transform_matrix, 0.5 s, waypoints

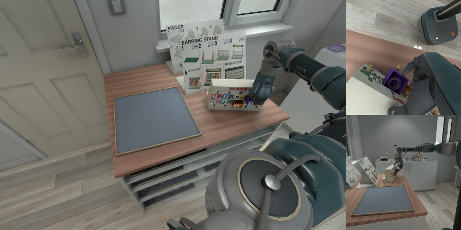R 161 -731 962, 36 -47 -81, -50 63 -59, 49, tips 15 2 124, 15 87 125, 6 44 74, -10 40 66, -22 39 60. Base. Head -50 48. Camera 100 -66 1421, 43 -51 -74, -77 -64 0
matrix: -0.789 -0.498 0.360 0.161 -0.614 0.634 -0.470 -0.731 0.005 -0.592 -0.806 0.962; gripper: 0.049; thumb: 0.015 0.002 0.124; index: 0.015 0.087 0.125; middle: 0.006 0.044 0.074; ring: -0.010 0.040 0.066; little: -0.022 0.039 0.060
base: 0.000 0.000 0.000
head: -0.872 0.833

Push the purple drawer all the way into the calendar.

matrix: -0.790 -0.440 0.427 0.161 -0.613 0.562 -0.555 -0.732 0.005 -0.700 -0.714 0.946; gripper: 0.040; thumb: 0.016 0.011 0.125; little: -0.021 0.039 0.060
